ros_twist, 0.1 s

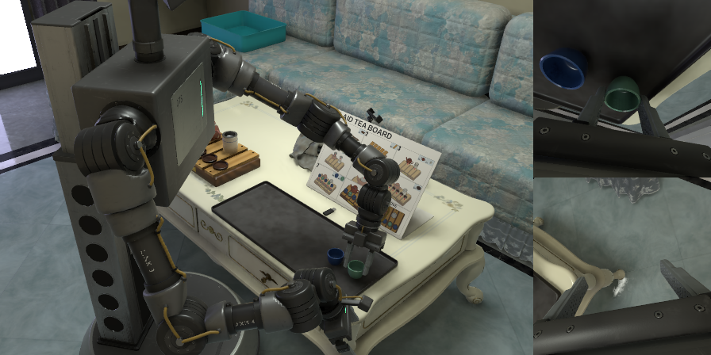R 559 -189 547, 47 14 -87, 13 -99 -9, 110. L 550 116 494, -13 -32 -94, 93 -36 0, 48. Base. Camera 522 -1007 1505, -17 82 -54, 98 21 0

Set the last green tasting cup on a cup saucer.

right_twist: {linear: {x: 0.000, y: 0.000, z: 0.000}, angular: {x: 0.00, y: 0.00, z: 0.00}}
right_gripper: {position: 0.110}
left_twist: {linear: {x: -0.077, y: 0.058, z: 0.179}, angular: {x: 0.00, y: 0.00, z: 0.00}}
left_gripper: {position: 0.046}
cmd_vel: {linear: {x: 0.000, y: 0.000}, angular: {z: 0.00}}
